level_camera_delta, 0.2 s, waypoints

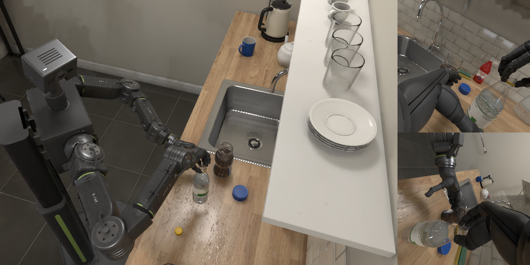R 43 976 692, 42 91 -7, 17 0 99, 19, tips 13 23 104, 18 53 106, 3 55 106, -10 47 101, -23 49 92. L 20 1051 764, 38 34 -86, -92 0 -40, 81, tips 13 20 99, 17 -98 99, 3 -98 100, -11 -99 97, -24 -96 79. Camera 1184, 3 75 66, 100 -4 0

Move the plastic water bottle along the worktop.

R500502500500500500502t500499500i500502500m500502500r500501500l500502500 L500500500t500500500i500500500m500500500r500500500l500500500
